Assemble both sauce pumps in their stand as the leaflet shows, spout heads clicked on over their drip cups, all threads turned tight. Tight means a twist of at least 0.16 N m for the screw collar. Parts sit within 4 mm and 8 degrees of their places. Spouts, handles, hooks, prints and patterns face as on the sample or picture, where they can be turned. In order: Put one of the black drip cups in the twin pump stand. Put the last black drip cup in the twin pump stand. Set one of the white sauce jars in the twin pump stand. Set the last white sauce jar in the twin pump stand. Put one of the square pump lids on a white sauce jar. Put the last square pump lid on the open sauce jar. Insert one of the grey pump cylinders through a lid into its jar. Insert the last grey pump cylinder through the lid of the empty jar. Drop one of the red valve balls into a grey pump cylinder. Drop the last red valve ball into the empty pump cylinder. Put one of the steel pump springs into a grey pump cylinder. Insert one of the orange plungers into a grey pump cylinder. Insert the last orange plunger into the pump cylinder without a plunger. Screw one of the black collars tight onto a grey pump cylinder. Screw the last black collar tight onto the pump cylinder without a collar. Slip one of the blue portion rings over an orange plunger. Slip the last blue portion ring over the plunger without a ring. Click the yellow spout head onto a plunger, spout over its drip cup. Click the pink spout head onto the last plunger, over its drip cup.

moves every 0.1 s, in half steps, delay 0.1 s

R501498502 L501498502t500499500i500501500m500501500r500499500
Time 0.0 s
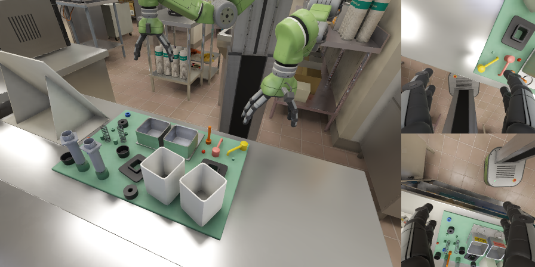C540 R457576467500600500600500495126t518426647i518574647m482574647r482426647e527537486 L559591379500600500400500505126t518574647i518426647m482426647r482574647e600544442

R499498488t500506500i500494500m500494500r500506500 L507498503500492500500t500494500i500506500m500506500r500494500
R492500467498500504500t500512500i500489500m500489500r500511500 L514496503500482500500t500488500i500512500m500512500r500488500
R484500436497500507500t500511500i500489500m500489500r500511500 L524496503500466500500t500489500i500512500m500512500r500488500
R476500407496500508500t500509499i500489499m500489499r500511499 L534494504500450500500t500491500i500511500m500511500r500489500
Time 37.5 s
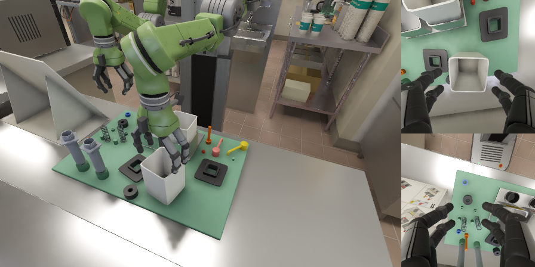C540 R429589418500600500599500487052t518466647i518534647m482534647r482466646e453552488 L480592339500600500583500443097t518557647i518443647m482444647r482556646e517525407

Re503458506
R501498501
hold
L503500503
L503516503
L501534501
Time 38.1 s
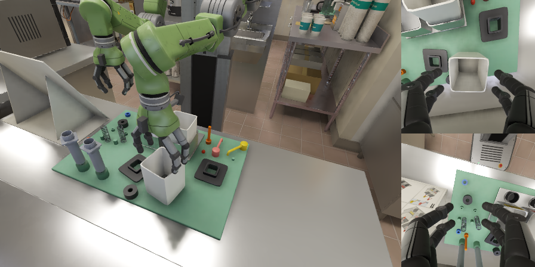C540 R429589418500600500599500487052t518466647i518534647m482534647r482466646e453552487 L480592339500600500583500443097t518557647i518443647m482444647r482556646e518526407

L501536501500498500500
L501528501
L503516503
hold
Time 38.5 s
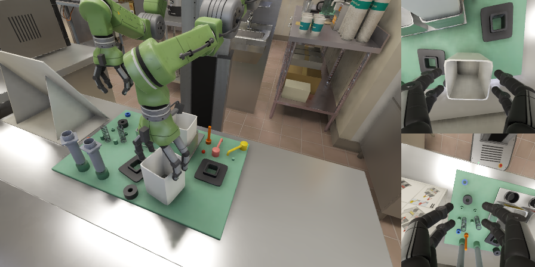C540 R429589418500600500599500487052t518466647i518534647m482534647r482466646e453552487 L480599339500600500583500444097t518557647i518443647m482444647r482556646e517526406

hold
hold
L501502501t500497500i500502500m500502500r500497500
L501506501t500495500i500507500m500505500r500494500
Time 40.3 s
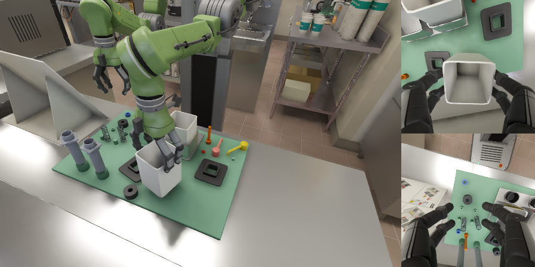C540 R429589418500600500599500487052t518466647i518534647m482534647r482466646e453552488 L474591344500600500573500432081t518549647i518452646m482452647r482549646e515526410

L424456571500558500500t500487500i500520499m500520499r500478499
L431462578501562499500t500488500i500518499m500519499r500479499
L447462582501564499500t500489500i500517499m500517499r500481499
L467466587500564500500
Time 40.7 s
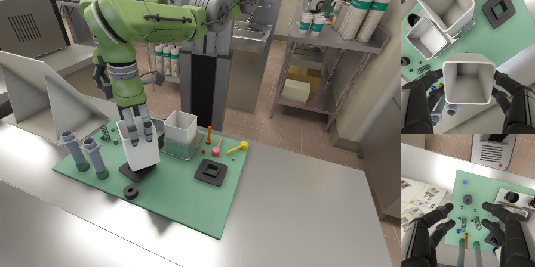C540 R429589418500600500599500487052t518466647i518534647m482534647r482466646e453552487 L459582359501600500537500407081t518549647i518452647m482452647r482549646e509525418

L485472594500564500500i500516499r500482499
L507482603501564499500t500490500
L521490608503564500500
Re500502497 L531502601503560500500e545514568
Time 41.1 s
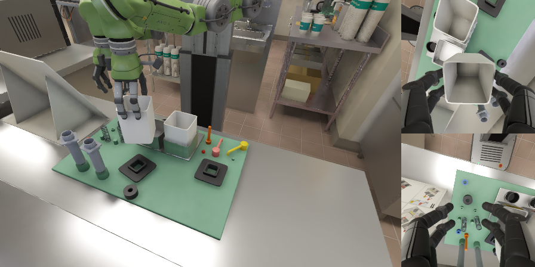C540 R429589418500600500599500487052t518466647i518534647m482534647r482466646e453552487 L459578381500600499490499400081t518550647i518452647m482452647r482549646e514529433

Re500504497 L534512588501552499500e547512561
L527520562501534499500
L516524532501518499500
L506516511
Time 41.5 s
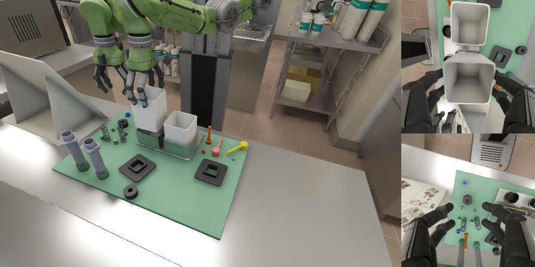C540 R429589419500600500599500487052t518466647i518534647m482534647r482466646e453552487 L464581394500600499464499407081t518550647i518452647m482452647r482549646e522532443

L503508503501502499500
hold
hold
L504502504500498503500
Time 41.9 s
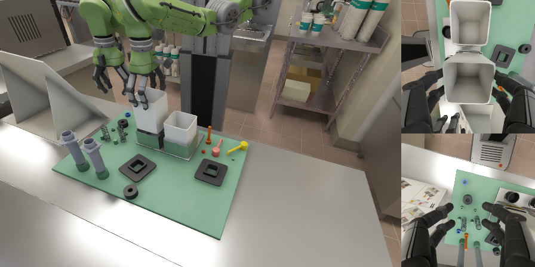C540 R429589418500600500599500487052t518466647i518534647m482534647r482466646e453552487 L464583394501600500463500407081t518550647i518452647m482452647r482549646e522532443

L504508504
L503512503
L501516501
L501522501
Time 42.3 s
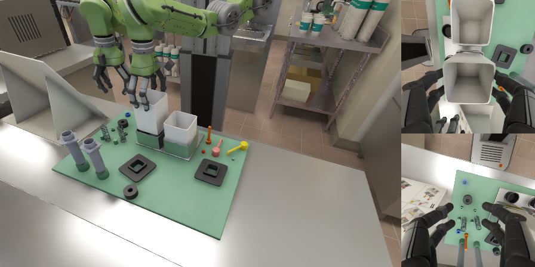C540 R429589418500600500599500487052t518466647i518534647m482534647r482466646e453552487 L464585395500600500463500407081t518550647i518452647m482452647r482549646e523534444

L501530501
L503544503
L503550503
L503542503
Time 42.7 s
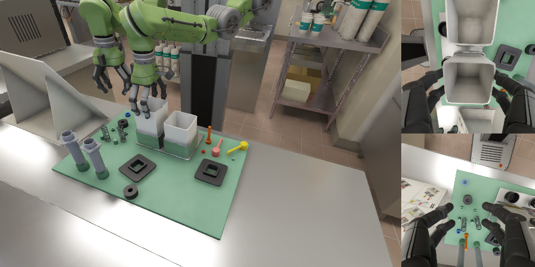C540 R429589418500600500599500487052t518466647i518534647m482534647r482466646e453552487 L464594394500600500463500407081t518550647i518452647m482452647r482549646e523538444

L503530503
L503518503
L503510503
L502504504
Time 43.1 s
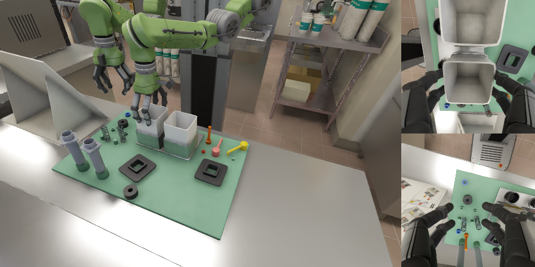C540 R429589418500600500599500487052t518466647i518534647m482534647r482466646e453552487 L464599394500600500463500407081t518550647i518452647m482452647r482549646e523540444

hold
L503500503
hold
Lt500492500i500512500m500512500r500486500
Lt500497500i500504500m500504500r500495500
Lt500501500i500499500m500499500r500501500
Lt500501500r500501500
Lt500501500i500498500m500498500r500501500
Lt500502500i500497500m500497500r500502500
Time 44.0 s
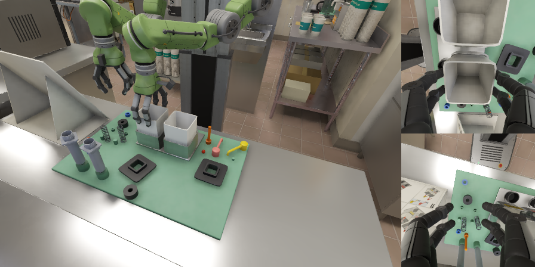C540 R429589418500600500599500487052t518466647i518534647m482534647r482466646e453552487 L464599394500600500463500407086t518553647i518451647m482450647r482552646e523540444

Lt500505500i500493500m500494500r500505500
Lt500507500i500492500m500493500r500507500
L501496501t500504500m500494500r500505500
Lr500502500
hold
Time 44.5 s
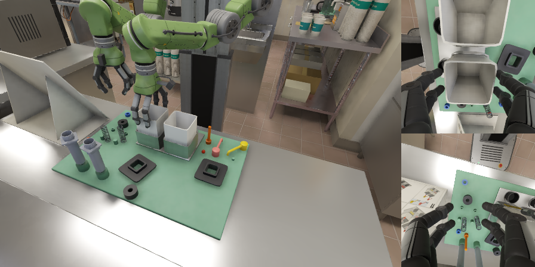C540 R429589418500600500599500487052t518466647i518534647m482534647r482466646e453552487 L464599395500600500463500407099t518558647i518443647m482443647r482558646e523540444

hold
hold
L503480500t500495500i500503500m500502500r500496500
L510462496t500489500i500509500m500508500r500490501
L531450480t500487500i500512500m500512500r500487501
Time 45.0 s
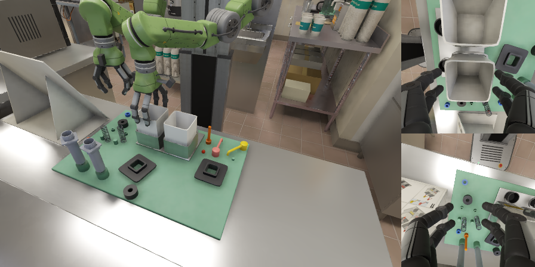C540 R429589418500600500599500487052t518466647i518534647m482534647r482466646e453552487 L464595394500600500463499407092t518553647i518446647m482445647r482555646e524538444

L553450462i500512500m500512500r500487500
L572460447500502500500i500512500m500512500r500488500
L584478439t500498500i500510500m500511500r500490500
L589492436t500496500i500505500m500505500r500495500
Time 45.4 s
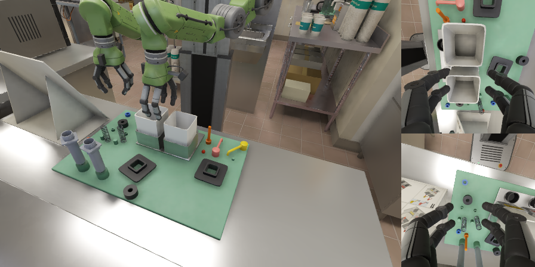C540 R429589418500600500599500487052t518466647i518534647m482534647r482466646e453552487 L476587385499600500463499407070t518544647i518458647m482458647r482541647e527536442

L589496433t500494500i500504500m500504500r500496500
L588498434t500501500i500503500m500503500r500497500
L586504436499502499500t500497500i500510499m500510499r500490499
L581528439i500501500m500501500r500499500
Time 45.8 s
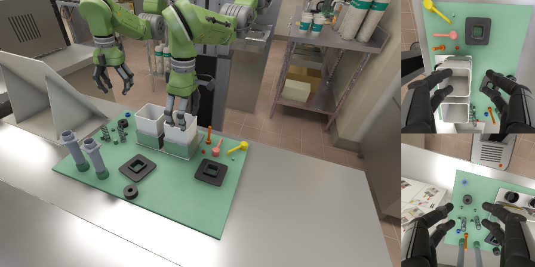C540 R429589418500600500599500487052t518466647i518534647m482534647r482466646e453552487 L497587369499600500462500407060t518542647i518465646m482465647r482535647e534534437

L574552446t500495499i500504499m500504499r500496499
L563570455t500497500i500496500m500496500r500504500
L554582461
L540584469
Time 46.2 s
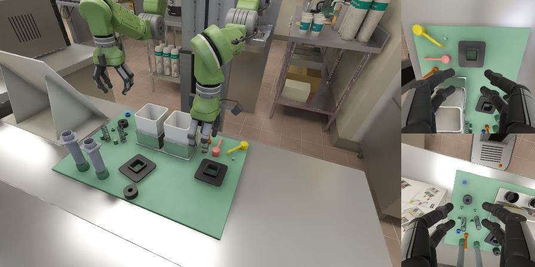C540 R429589418500600500599500487052t518466647i518534647m482534647r482466646e453552487 L511601358500600501462500408055t518537647i518465646m482465646r482534646e537538431

L529580478
L517560488497502500500
L507540498
L501520501
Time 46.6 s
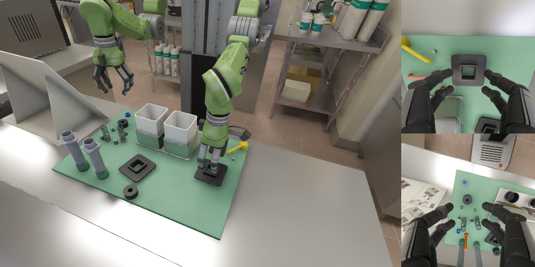C540 R429589418500600500599500487052t518466647i518534647m482534647r482466646e453552487 L515615355500600500461500408056t518537647i518464646m482464646r482536646e538542428

hold
L499500501500500500500
hold
L500498503
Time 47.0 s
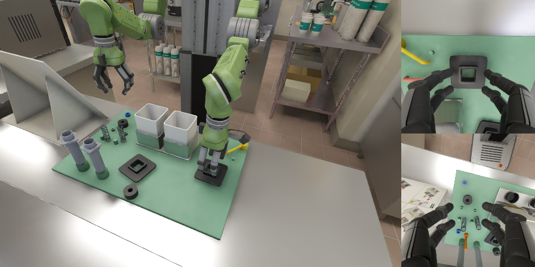C540 R429589418500600500599500487052t518466647i518534647m482534647r482466646e453552487 L515616355500600500461500408056t518537647i518464646m482464646r482536646e538542428

hold
L500500503
L501514501
L501528501
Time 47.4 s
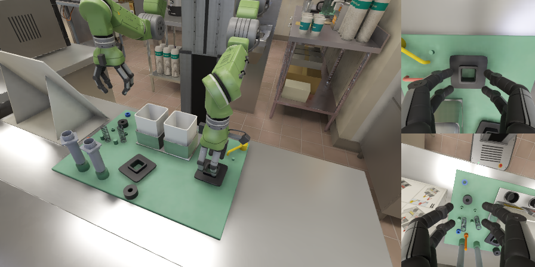C540 R429589418500600500599500487052t518466647i518534647m482534647r482466646e453552487 L515617355500600500461500408056t518537647i518464646m482464646r482536646e538542428

L500530500
L500522500
L501516501
L501512501
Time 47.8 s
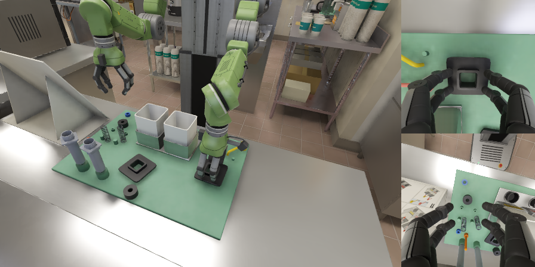C540 R429589418500600500599500487052t518466647i518534647m482534647r482466646e453552487 L515622355500600500461500408056t518537647i518464646m482464646r482536646e538543427

hold
hold
Li500500501
hold
Lt500497500i500502501m500503501r500498501
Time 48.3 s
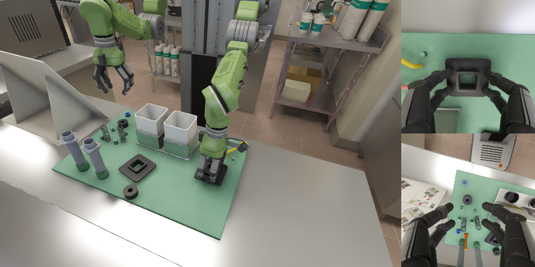C540 R429589418500600500599500487052t518466647i518534647m482534647r482466646e453552487 L515623355500600500461500408056t518537647i518464647m482464646r482536646e538544427

Lt500495500i500505500m500508500r500495500
L500498503t500495500m500505500r500495500
Lt500495500i500505500m500505500r500495500
Lt500495500i500505500m500505500r500495500
Lt500495500i500505500m500504500r500495500
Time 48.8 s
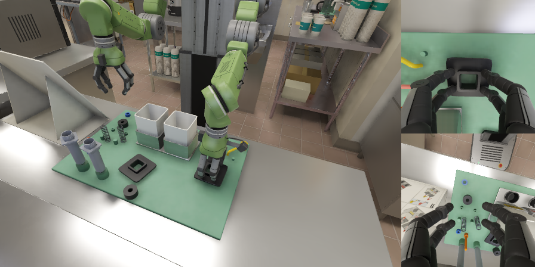C540 R429589418500600500599500487052t518466647i518534647m482534647r482466646e453552487 L515623355500600500461500408046t518531647i518469647m482470647r482531647e538544427

Lt500497499i500504499m500504499r500496499
Lt500493498i500510497m500512497r500489497
Lt500488496i500518495m500519494r500482495
Lt500486496i500519495m500521494r500480494
Lt500487496i500518495m500520494
L501498501
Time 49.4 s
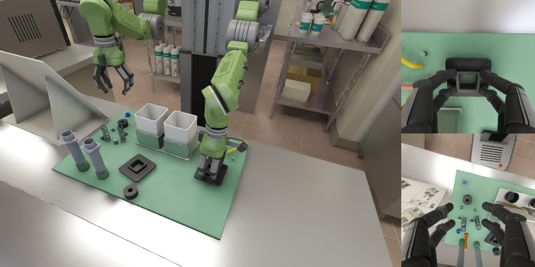C540 R429589418500600500599500487052t518466647i518534647m482534647r482466646e453552487 L515623355500600500461500408040t518528646i518472646m482472646r482528646e538544427

hold
L501490501
L500472503
L497448506
L492426512
L486410517
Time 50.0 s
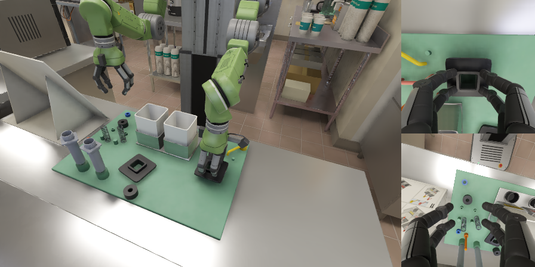C540 R429589418500600500599500487052t518466647i518534647m482534647r482466646e453552487 L515615355500600500461500408040t518528646i518472646m482472646r482528646e538542429

L479404525
L472402532
L470404535
L464412540503498500500
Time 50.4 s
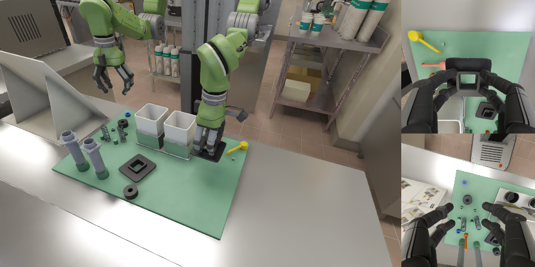C540 R429589418500600500599500487052t518466647i518534647m482534647r482466646e453552487 L510595361500600499461499408040t518528646i518472646m482472646r482528646e537537434

L455428553
L443448565
L435470574
L437496572
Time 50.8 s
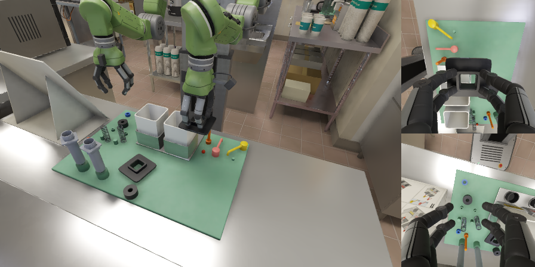C540 R429589418500600500599500487052t518466647i518534647m482534647r482466646e453552487 L500582372500600500462500408039t518528646i518472646m482472646r482528646e535534440

L445520563
L463532545
L482532522
L495524509
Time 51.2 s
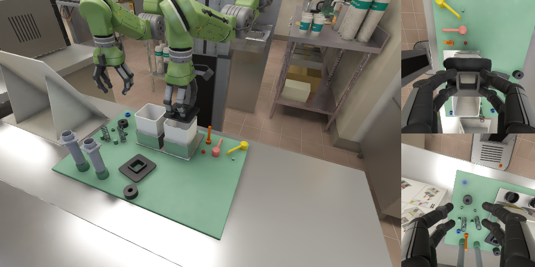C540 R429589418500600500599500487052t518466647i518534647m482534647r482466646e453552487 L489586383500600500462500408039t518528646i518472646m482472646r482528646e534538445

L500510503
hold
hold
L503504503
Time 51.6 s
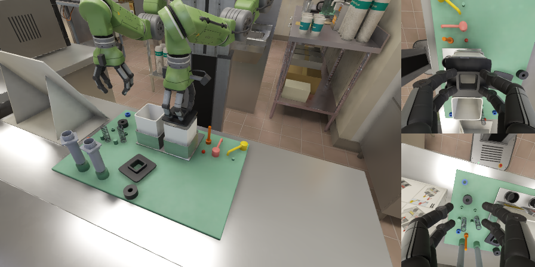C540 R429589418500600500599500487052t518466647i518534647m482534647r482466646e453552487 L489589383500600501462500408039t518528646i518472646m482472646r482528646e534538445

L503510503499500499500
L503512503
L501510501
L501510501
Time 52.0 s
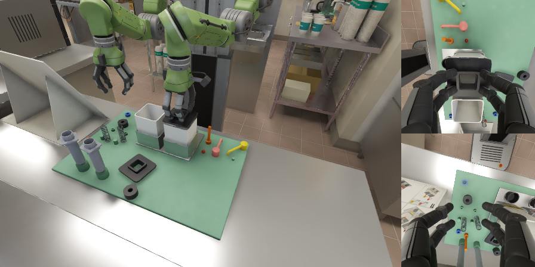C540 R429589418500600500599500487052t518466647i518534647m482534647r482466646e453552487 L489591384500600500462500408039t518528646i518472646m482472646r482528646e534539445

L501508501
L501504501
hold
hold
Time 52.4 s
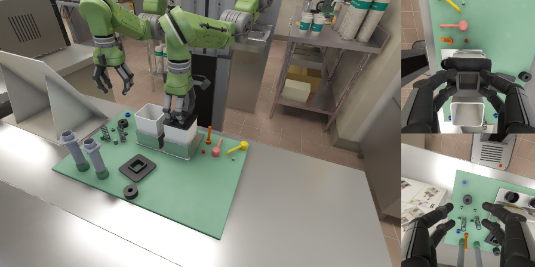C540 R429589418500600500599500487052t518466647i518534647m482534647r482466646e453552487 L489592383500600500462500408040t518528646i518472646m482472646r482528646e534540445

Lt500494499i500509498m500510498r500490498
Lt500499500i500501500m500501500r500499500
Lt500501500i500499500m500499500r500501500
Lt500501500i500499500m500499500r500502500
Lt500502500i500498500m500498500r500502500
Lt500503500i500498500m500498500r500502500
Lt500506500i500495500m500494500r500505500
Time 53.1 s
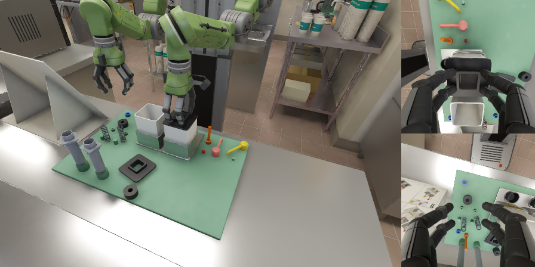C540 R429589418500600500599500487052t518466647i518534647m482534647r482466646e453552487 L489592383500600500462500408046t518531647i518469646m482469646r482531646e534540445

Lt500505500i500495500
hold
R506498494500502500500t500498500i500502500m500502500r500498500 L503492503r500502500
R512498479500506500500 L507476501
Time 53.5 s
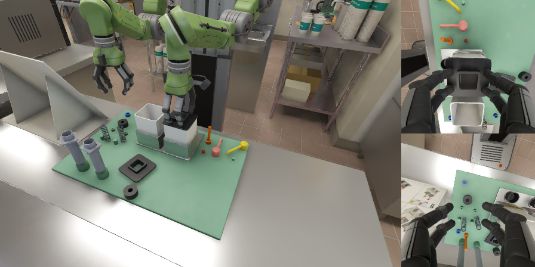C540 R429589418500600500599500487053t518465647i518534647m482534647r482466646e453552487 L489592384500600500462500408055t518536647i518465646m482465646r482535646e534540445

R522496454500510500500 L523468497
R531494430500516500500 L549472492
R540494411500522500500 L573482490
R546494403500524500500 L587498487
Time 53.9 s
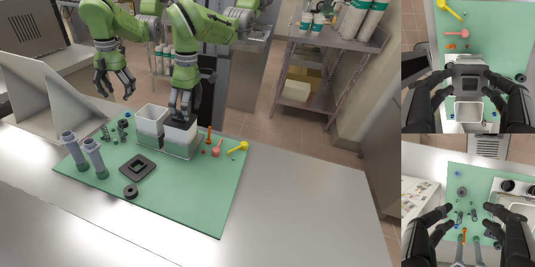C540 R435588404500600501597500476056t518464647i518536647m482536647r482464646e451552474 L498586382500600500462500408055t518536647i518465646m482464646r482535646e538538447

R549496400500524500500 L590510487e530482518
R547504399497524500500 L583512488
R543520403497524500500 L569508491
R539542413497522500500 L547506495
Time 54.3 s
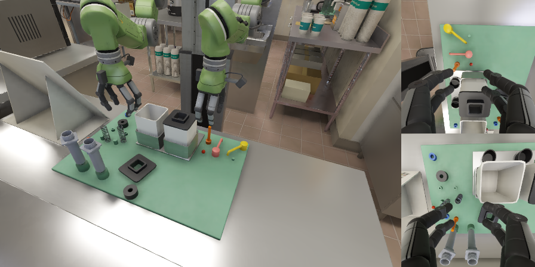C540 R445590382500600502591501459056t518464647i518536647m482536647r482464646e451551455 L516588379500600500462500408055t518536647i518465646m482464646r482535646e544536450

R536560419497520500500 L527504498
R535570423496518499500
R532572429496518499500
R527570440496516499500
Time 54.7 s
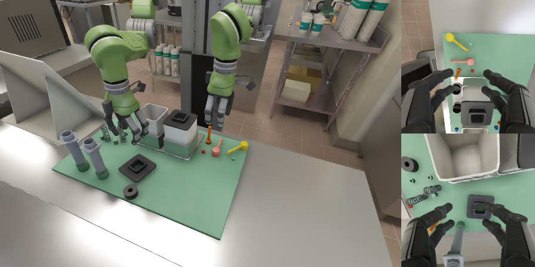C540 R452604365499600502585501447056t518464647i518536647m482536647r482464646e454547441 L519589378500600500462500408055t518536647i518465646m482464646r482535646e544536451

R522560454496512499500
R512546473496508499500
R505530489
R501514499 L500498503
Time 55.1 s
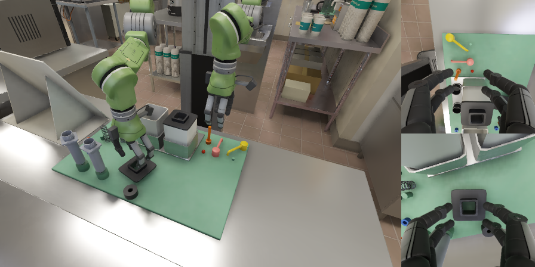C540 R456615358500600501581501441056t518464647i518536647m482536647r482464646e455542434 L519589378500600500462500408055t518536647i518465646m482464646r482535646e544536451

hold
hold
hold
hold
R499498501
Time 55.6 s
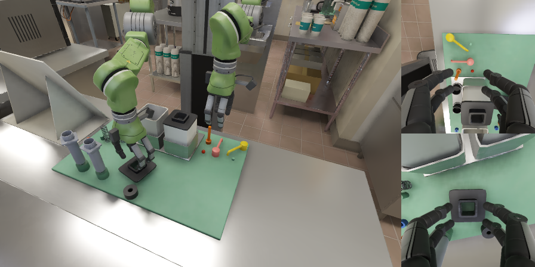C540 R456615358500600500581500442056t518464647i518536647m482536647r482464646e455542435 L519589378500600500462500408055t518536647i518465646m482464646r482535646e544536451

R497498503 L499500501
hold
hold
hold
R500514503
